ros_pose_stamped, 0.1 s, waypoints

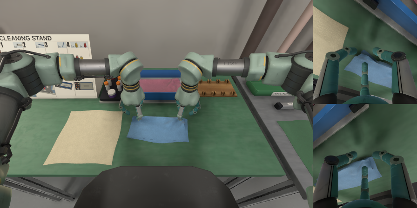R 500 -124 36, 0 -2 -100, -87 -49 1, 44, tips 0 -30 147, 26 15 146, -26 15 146. L 502 93 36, -1 2 -100, 86 -51 -2, 44, tips 0 30 146, 26 -15 146, -26 -15 146. Base. Head 0 48. Camera 106 -1 537, 67 0 -75, 0 -100 0
right_pose: {position: {x: 0.4998, y: -0.1240, z: 0.0360}, orientation: {x: 0.864, y: -0.503, z: 0.005, w: 0.011}}
right_gripper: {position: 0.0439}
right_thumb: {thumb_x: 0.0000, thumb_y: -0.0299, thumb_z: 0.1467}
right_index: {index_x: 0.0258, index_y: 0.0149, index_z: 0.1463}
right_middle: {middle_x: -0.0262, middle_y: 0.0149, middle_z: 0.1464}
left_pose: {position: {x: 0.5018, y: 0.0934, z: 0.0359}, orientation: {x: -0.867, y: -0.497, z: -0.003, w: 0.011}}
left_gripper: {position: 0.0445}
left_thumb: {thumb_x: 0.0000, thumb_y: 0.0302, thumb_z: 0.1465}
left_index: {index_x: 0.0260, index_y: -0.0153, index_z: 0.1463}
left_middle: {middle_x: -0.0263, middle_y: -0.0152, middle_z: 0.1462}
base: {forward: 0.0000, left: 0.0000, turn_left: 0.000}
head: {pan: -0.001, tilt: 0.838}

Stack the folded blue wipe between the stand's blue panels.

right_pose: {position: {x: 0.4980, y: -0.1238, z: 0.0449}, orientation: {x: 0.864, y: -0.503, z: 0.008, w: 0.025}}
right_gripper: {position: 0.0451}
right_thumb: {thumb_x: 0.0000, thumb_y: -0.0304, thumb_z: 0.1469}
right_index: {index_x: 0.0262, index_y: 0.0152, index_z: 0.1468}
right_middle: {middle_x: -0.0263, middle_y: 0.0152, middle_z: 0.1468}
left_pose: {position: {x: 0.5003, y: 0.0936, z: 0.0449}, orientation: {x: -0.867, y: -0.497, z: -0.007, w: 0.024}}
left_gripper: {position: 0.0453}
left_thumb: {thumb_x: 0.0000, thumb_y: 0.0311, thumb_z: 0.1465}
left_index: {index_x: 0.0275, index_y: -0.0159, index_z: 0.1464}
left_middle: {middle_x: -0.0271, middle_y: -0.0159, middle_z: 0.1460}
base: {forward: 0.0000, left: -0.0006, turn_left: 0.000}
head: {pan: 0.015, tilt: 0.838}
